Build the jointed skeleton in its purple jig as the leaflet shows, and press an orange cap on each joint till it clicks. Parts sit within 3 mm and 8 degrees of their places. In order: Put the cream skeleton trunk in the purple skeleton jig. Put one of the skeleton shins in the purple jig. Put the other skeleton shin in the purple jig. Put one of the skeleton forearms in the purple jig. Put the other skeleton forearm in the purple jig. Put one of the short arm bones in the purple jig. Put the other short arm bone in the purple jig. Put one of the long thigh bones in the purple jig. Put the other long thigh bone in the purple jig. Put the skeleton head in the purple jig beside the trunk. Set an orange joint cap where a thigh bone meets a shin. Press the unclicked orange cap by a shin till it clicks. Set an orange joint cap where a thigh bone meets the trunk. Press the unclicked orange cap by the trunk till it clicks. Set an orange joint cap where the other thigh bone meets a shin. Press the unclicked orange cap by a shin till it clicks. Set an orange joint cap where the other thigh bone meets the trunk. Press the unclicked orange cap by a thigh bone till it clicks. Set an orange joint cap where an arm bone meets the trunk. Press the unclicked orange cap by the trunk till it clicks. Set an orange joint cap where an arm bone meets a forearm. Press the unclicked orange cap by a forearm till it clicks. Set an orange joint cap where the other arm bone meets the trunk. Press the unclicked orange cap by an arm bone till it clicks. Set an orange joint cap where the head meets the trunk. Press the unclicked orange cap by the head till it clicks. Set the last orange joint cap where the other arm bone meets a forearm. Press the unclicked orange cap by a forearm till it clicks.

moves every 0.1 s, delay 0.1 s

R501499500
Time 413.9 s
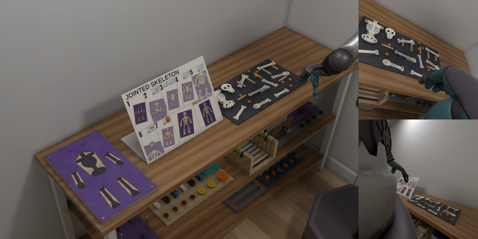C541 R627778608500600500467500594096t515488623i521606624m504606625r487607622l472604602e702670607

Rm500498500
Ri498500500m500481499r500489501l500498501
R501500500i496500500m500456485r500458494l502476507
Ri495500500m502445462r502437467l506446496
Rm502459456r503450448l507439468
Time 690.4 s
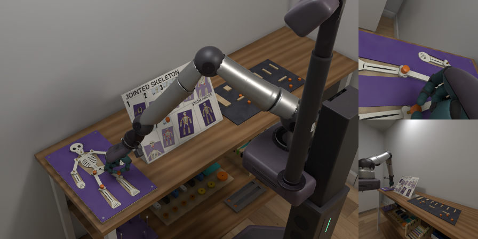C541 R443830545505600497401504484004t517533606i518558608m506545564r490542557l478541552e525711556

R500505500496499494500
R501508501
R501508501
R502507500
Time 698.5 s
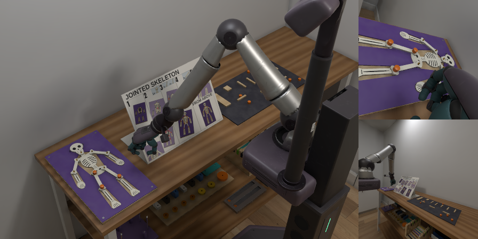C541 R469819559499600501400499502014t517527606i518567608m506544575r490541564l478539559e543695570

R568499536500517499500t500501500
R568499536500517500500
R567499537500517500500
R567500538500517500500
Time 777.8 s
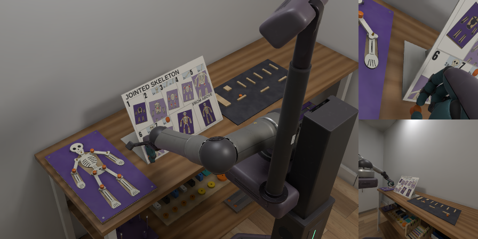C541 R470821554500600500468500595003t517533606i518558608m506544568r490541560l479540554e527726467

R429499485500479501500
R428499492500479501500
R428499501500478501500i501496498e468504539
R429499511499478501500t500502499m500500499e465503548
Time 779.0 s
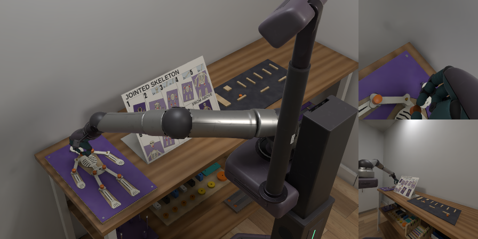C541 R404823563501600500416501554004t518533607i518558608m506544564r490543557l478541552e500736510

R491518506
Rt499503498i501496498
Rt499502498m500500502r500499501l501500501
Rm500500503r500499502l501499502
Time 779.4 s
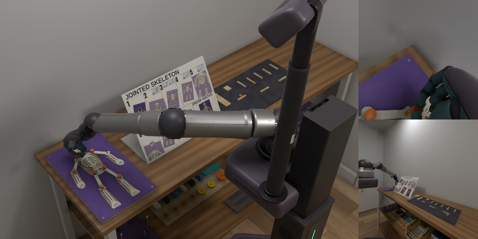C541 R399829567501600500414501551004t517533607i518558608m506544564r490543557l478541552e497744518

R502500501
Rm500500502r500500502
R502500500
R502502500501500501500
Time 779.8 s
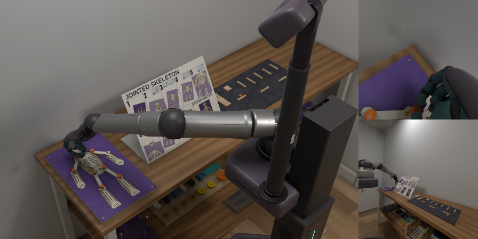C541 R399829567500600500414500551003t517533607i519558608m506544567r490542559l479540554e497744518

R502505500501500502500
R502509500
R501511500500500502500
R501510500
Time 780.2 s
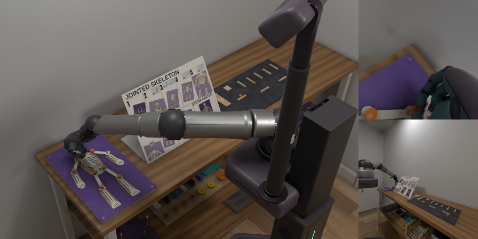C541 R399831567499600500414499551003t517533607i519558608m506544567r490542560l479540554e497744518

R501508500
hold
hold
hold
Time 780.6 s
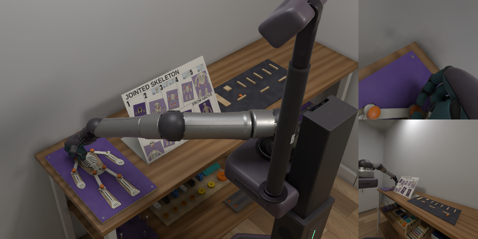C541 R399834567498600500414498551003t517533607i519558608m506544567r490542560l479540554e497746518

hold
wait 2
R503498500
Re500504496
hold
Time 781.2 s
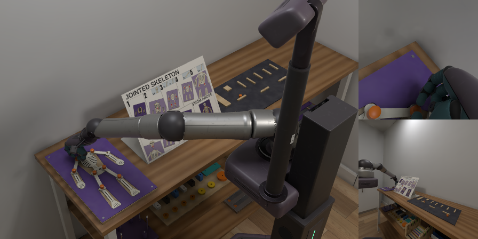C541 R399834567498600500414498551003t517533607i519558608m506544567r490542560l479540554e497746518

hold
hold
hold
hold
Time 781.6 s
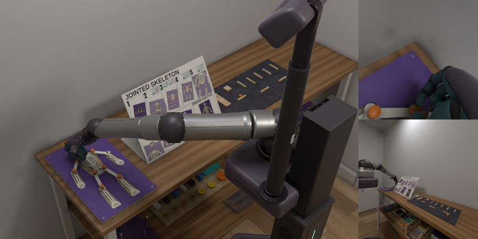C541 R399834567498600500414498551003t517533607i519558608m506544567r490542560l479540554e497747517

Rt500501499i500498499
Rt500499500i500499500
Rt500497500i500502500
Rt500495501i500505500
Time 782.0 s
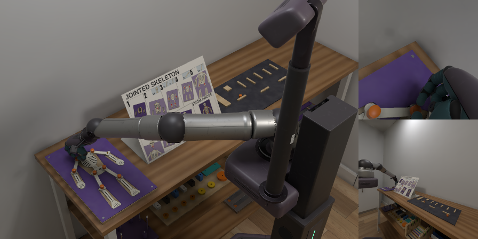C541 R399834567498600500414498551004t517533607i518558608m506544567r490542560l479540554e497747517

Rt500497500
R501498500i499505500m500499503r500500502l500500502
Rm500499505l500499504
Rm500500505
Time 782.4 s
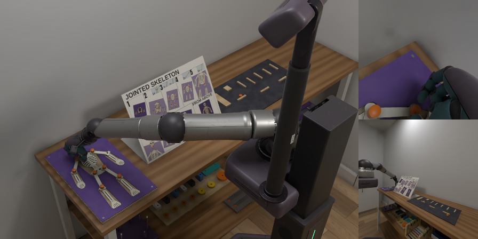C541 R399834567498600500414498551010t517529607i518564608m506544569r490542561l479540555e497747517

Rr500500502
Rt500501500m500500502r500500502l500500502
hold
Rr500500502
R501497500r500499501
R501495500i500499499r500499501
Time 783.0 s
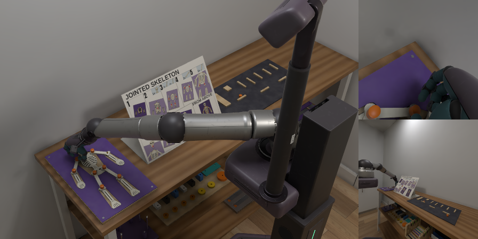C541 R399834567498600500414498551010t517530607i518565608m506543574r490542564l478539559e497747517

R502494500500500499500r500499501
R502493501500500498500
hold
hold
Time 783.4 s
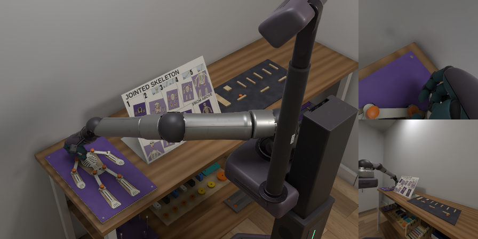C541 R399833567499600500414499551009t517530607i518564608m506543574r490541566l478539559e497746517

hold
R502498500
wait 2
Rt500505500i500495500
R501499499
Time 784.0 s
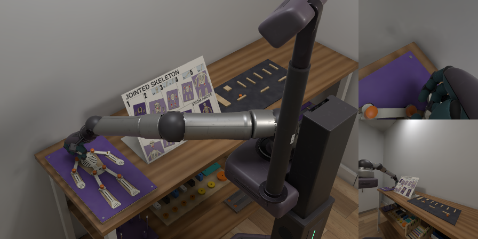C541 R399832568500600500414500551009t517530607i518564608m506543574r490541566l478539559e497746517

Ri500495500
Ri500495500
R501500500i500495500
Rt500501500i500495500
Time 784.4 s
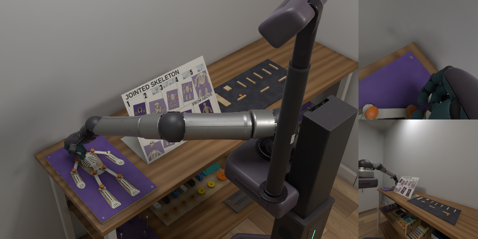C541 R399832567500600500414500551001t517535607i518559608m506543574r490541566l478539559e497746517

R502500500t500502500i500495500
R502500500t500503500i500495500
R502501500t500504500
R501501500t500504499i500498499
